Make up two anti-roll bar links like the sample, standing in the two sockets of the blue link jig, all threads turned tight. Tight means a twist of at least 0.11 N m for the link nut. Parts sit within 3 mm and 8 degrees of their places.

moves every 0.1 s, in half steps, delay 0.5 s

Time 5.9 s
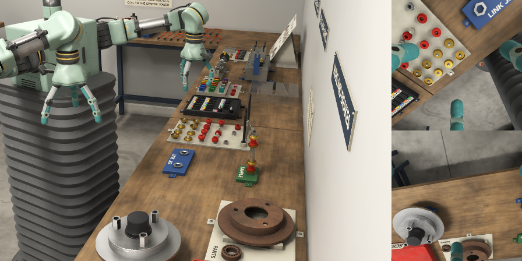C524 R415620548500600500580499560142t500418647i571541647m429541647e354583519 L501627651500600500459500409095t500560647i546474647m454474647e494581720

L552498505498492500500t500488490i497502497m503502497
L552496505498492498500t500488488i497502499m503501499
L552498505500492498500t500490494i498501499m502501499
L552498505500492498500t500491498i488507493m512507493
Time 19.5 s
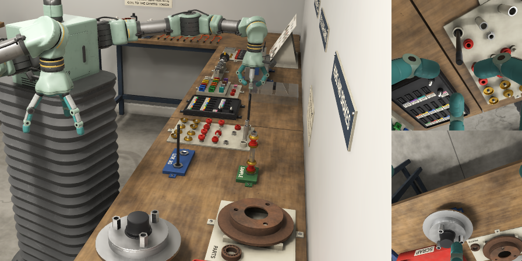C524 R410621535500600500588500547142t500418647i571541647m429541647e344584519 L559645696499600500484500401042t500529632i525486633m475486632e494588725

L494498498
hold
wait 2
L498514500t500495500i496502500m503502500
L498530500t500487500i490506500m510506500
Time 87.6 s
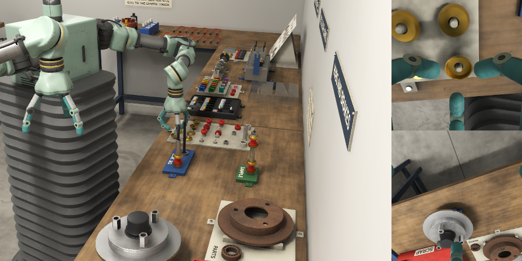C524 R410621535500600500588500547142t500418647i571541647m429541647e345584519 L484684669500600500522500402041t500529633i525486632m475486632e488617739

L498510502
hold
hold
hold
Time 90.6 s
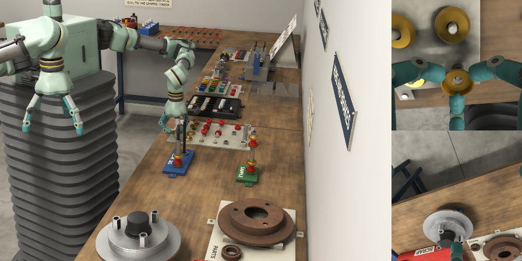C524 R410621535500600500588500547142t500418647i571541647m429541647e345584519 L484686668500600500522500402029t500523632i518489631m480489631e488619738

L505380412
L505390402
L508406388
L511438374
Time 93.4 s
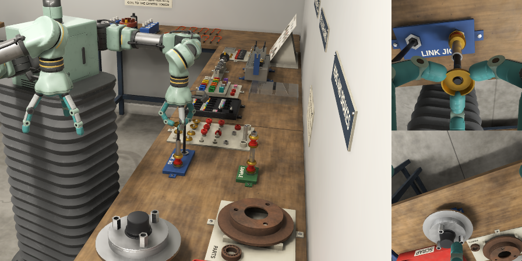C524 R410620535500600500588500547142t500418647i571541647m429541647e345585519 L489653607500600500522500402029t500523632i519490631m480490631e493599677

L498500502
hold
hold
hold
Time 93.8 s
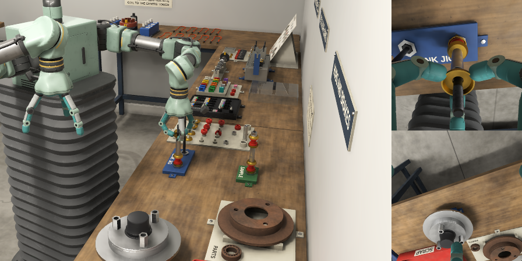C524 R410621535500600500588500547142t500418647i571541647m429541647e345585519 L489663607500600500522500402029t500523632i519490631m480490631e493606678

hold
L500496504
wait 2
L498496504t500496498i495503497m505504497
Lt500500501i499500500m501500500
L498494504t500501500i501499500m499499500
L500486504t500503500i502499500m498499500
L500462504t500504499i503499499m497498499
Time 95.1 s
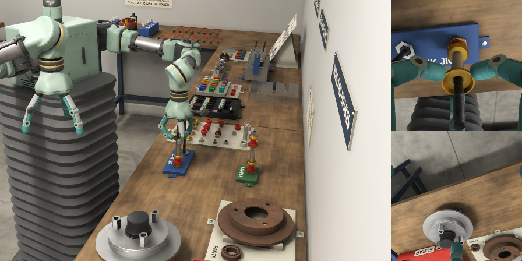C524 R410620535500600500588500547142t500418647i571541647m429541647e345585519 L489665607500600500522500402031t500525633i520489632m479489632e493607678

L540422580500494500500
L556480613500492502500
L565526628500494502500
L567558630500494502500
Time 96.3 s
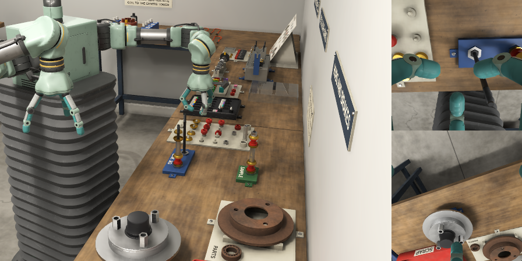C524 R410620535500600500588500547142t500418647i571541647m429541647e345585519 L506651640499600500529500404041t500529633i524486632m476486632e497598710

L543584590
L529578558
L514562533
L503536510
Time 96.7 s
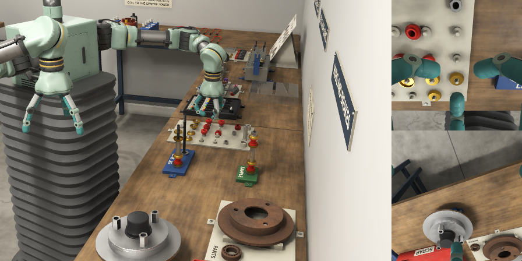C524 R410620535500600500588500547142t500418647i571541647m429541647e345585519 L519666664500600499533500406041t500529633i524486632m476486632e494605728

hold
hold
hold
hold
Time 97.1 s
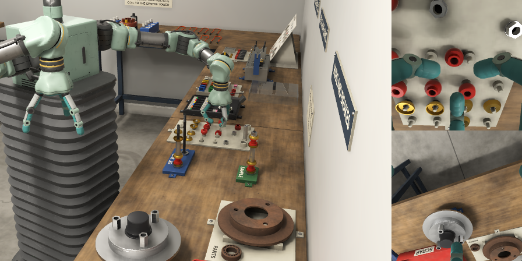C524 R410620535500600500588500547142t500418647i571541647m429541647e345585519 L527680679499600500535501406041t500529633i524486632m476486632e490611738

hold
hold
L498498500
L498498498
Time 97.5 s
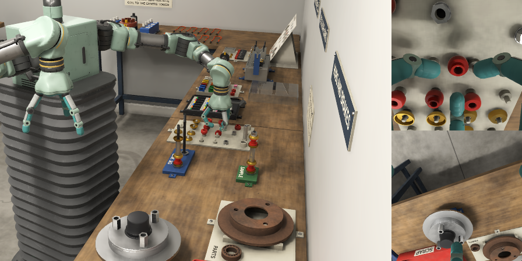C524 R410621535500600500588500547142t500418647i571541647m429541647e345585519 L527684679500600500535501406041t500529633i524486632m476486632e490613738

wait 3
L498514502t500495500i496502500m503501500
L498530502t500497499i497501499m503501499
L498544502t500493497i492504496m508504496
L498542502t500500499i498501500m501501500
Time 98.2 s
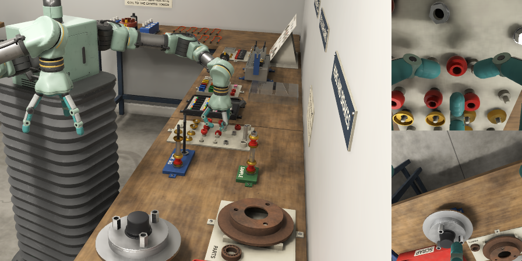C524 R410620535500600500588500547142t500418647i571541647m429541647e345585519 L527684679500600500535500406041t500529633i524486632m476486632e490613738

L498528502t500495498i493504497m506504497
Lt500501502i502499503m498499503
Lt500499502i496502499m504502499
L496506506500500500500t500503504i503498502m497498503
Lt500504504
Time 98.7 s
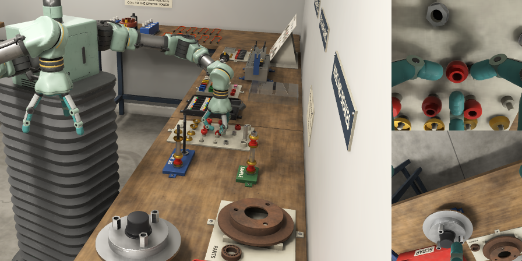C524 R410620535500600500588500547142t500418647i571541647m429541647e345585519 L527688679500600500535501406033t500524632i521488631m479488631e489615737

Lt500505505i504498501
Lt500500505i497502501m503502501
Lt500498504m505503500
Lt500498503
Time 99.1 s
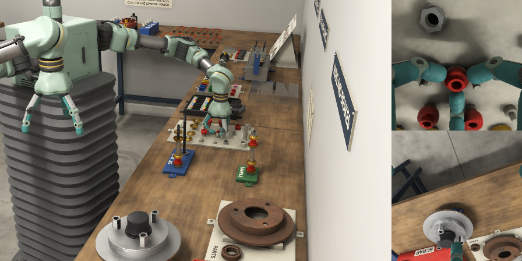C524 R409620535500600500588500547142t500418647i571541647m429541647e345585519 L528691679500600500535500406026t500521629i518489632m481489631e489617737

Lt500498502m505503499
Li500500499m501500499
Lt500501501i495503497m505503497
Lt500496498i487507491m512507491
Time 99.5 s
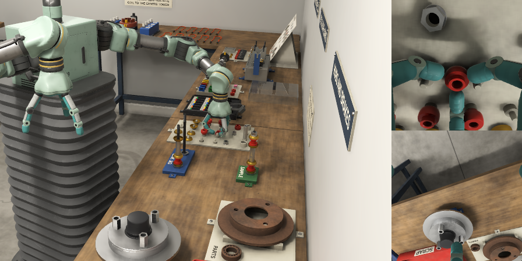C524 R409620535500600500588500547142t500418647i571541647m429541647e345585519 L528691679501600499535499406030t500521629i520488632m479488633e489617737

Lt500491495i481511486m518511486
Lt500489495i481511486m518510486
hold
hold
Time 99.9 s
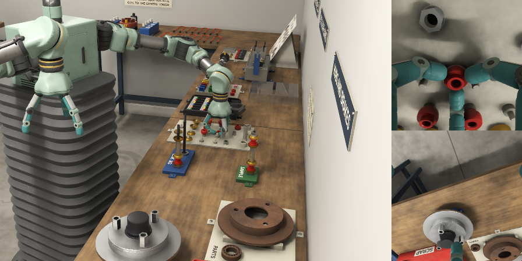C524 R409621535500600500588500547142t500418647i571541647m429541647e345585519 L528690678501600499535499406023t500518630i518490633m483490634e489617737

L496494506
L496478506
L494456500
L491434487
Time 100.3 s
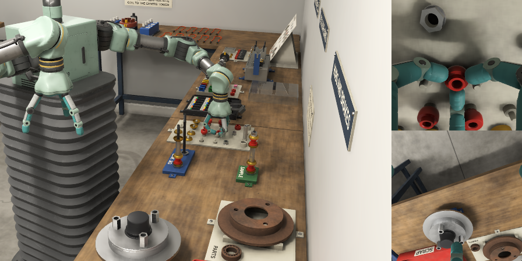C524 R409621535500600500588500547142t500418647i571541647m429541647e345585519 L528691679501600499535499406021t500519629i516491632m484492632e489617737

L476416461
L462404432
L449402407
L444406395
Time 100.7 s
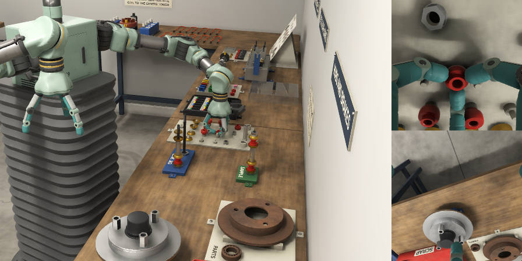C524 R410621535500600500588500547142t500418647i571541647m429541647e345585519 L527690679500600500535500406021t500519630i516491632m484492632e489616737

L442412391
L442412391
L442412393t500489493
L440412393
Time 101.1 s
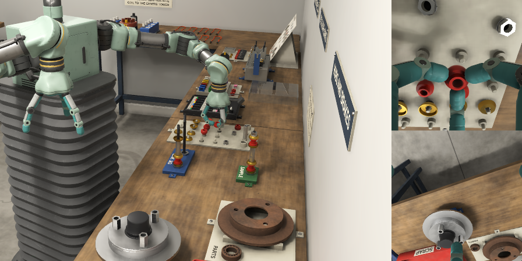C524 R410620535500600500588500547142t500418647i571541647m429541647e345585519 L525679676500600500535500406021t500519631i516491633m484492632e491610736

L440414393
L440416391
L438430384
L436446380e491476375
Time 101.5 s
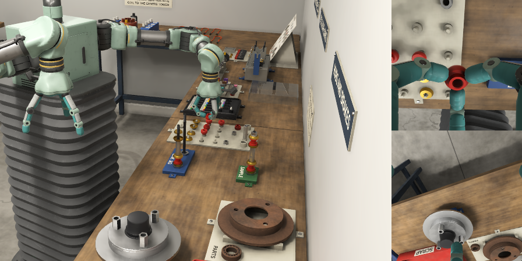C524 R410621535500600500588500547142t500418647i571541647m429541647e345585519 L516664657500600500535500406021t500519631i516491633m484492632e495603723

L434470382
L440486393
L453496415
L467500442
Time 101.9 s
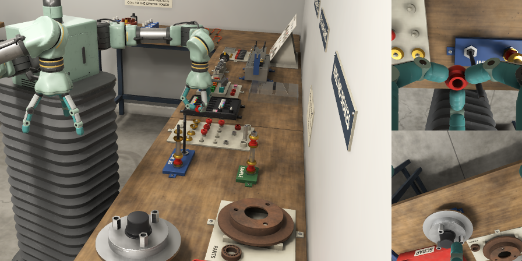C524 R409621535500600500588500547142t500418647i571541647m429541647e345585519 L504647636500600500535500406021t500519630i516491633m484492632e497595706

L482500471
Lt500488492i482512486m518510487
hold
hold
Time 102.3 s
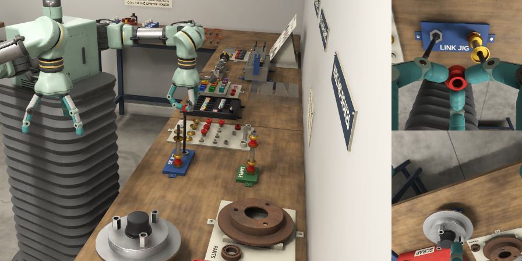C524 R409621535500600500588500547142t500418647i571541647m429541647e345585519 L493640615500600500535500406021t500519630i516491633m484492632e495591685

hold
hold
hold
hold
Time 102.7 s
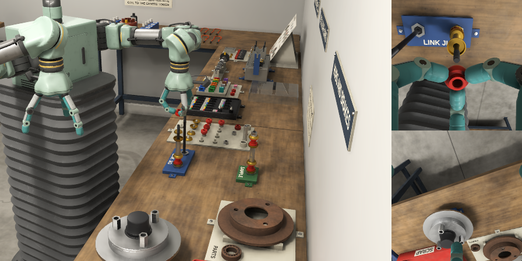C524 R409621535500600500588500547142t500418647i571541647m429541647e345585519 L489640607500600500535500406021t500519630i516491633m484492632e493591677

hold
L500498506
hold
hold
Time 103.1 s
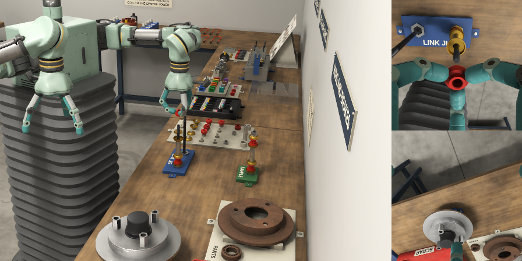C524 R409621535500600500588500547142t500418647i571541647m429541647e345585519 L489640607500600500535500406021t500519630i516491633m484492633e493591677

hold
L498514502
L496530502
L496540502
L496538504
L498532504
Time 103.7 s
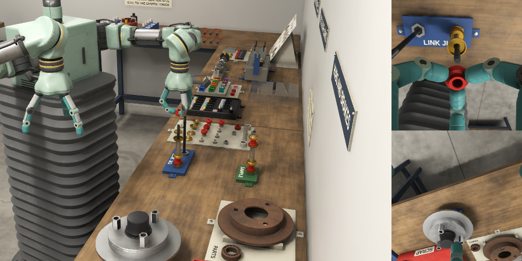C524 R409621535500600500588500547142t500418647i571541647m429541647e345585519 L489640607500600500535500406021t500519630i516491633m484492633e493591677

L498532504
L498540502
L498552504
L498558502t500488491i483513486m517510488
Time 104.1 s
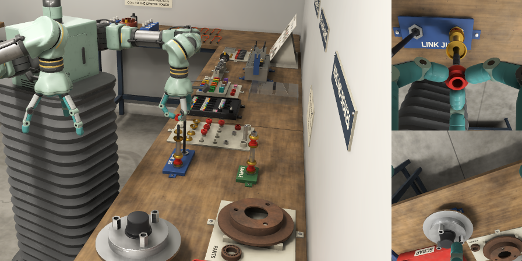C524 R409621535500600500588500547142t500418647i571541647m429541647e345585519 L488645607500600500535500406021t500519630i516491633m484492633e493594677

L500552504
L500534502
hold
hold
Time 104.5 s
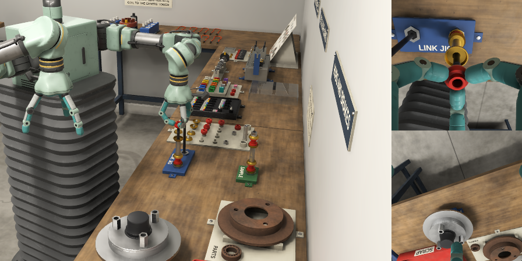C524 R409621535500600500588500547142t500418647i571541647m429541647e345585519 L488652607500600500535500406021t500519630i516491633m484492633e493598677

hold
Lt500490493i487510490m513507491
Lt500497498i495504497m505503497
Lt500501500i501500500m499500500
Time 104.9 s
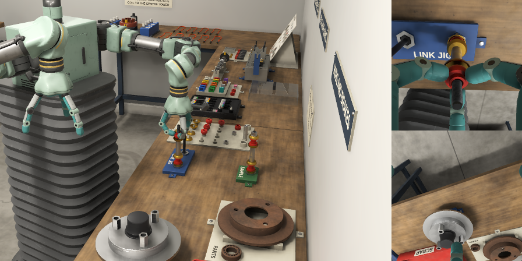C524 R409621535500600500588500547142t500418647i571541647m429541647e345585519 L488661607500600500535500406021t500519630i517491633m485492633e493605677

L498496504t500502500i502499500m498499500
Lt500504500i503498500m497498500
Lt500505500i503497500m497498500
Lt500507501i507495500m492495500
Lt500505502i505496500m493495500
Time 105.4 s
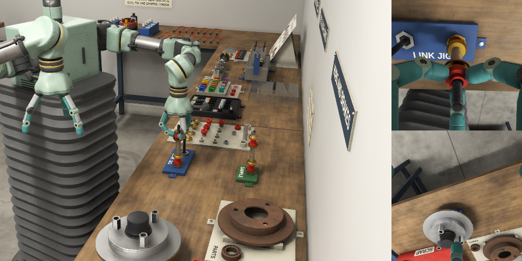C524 R409621535500600500588500547142t500418647i571541647m429541647e345585519 L488661607500600500535500406021t500519630i517492633m485492633e493605677

hold
hold
hold
L500496502t500501500
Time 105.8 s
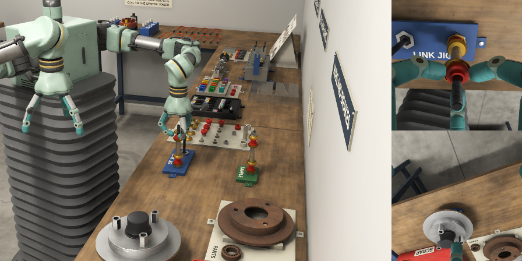C524 R409621535500600500588500547142t500418647i571541647m429541647e345585519 L488661607500600500535500406030t500524630i520489633m481490633e493605677

L500494502
L500480502500498500500e498500496
L498462504500496500500e500484498
L500422506500492500500e500460496
L503394516500488500500e504436508
L513400553500484500500e510440543
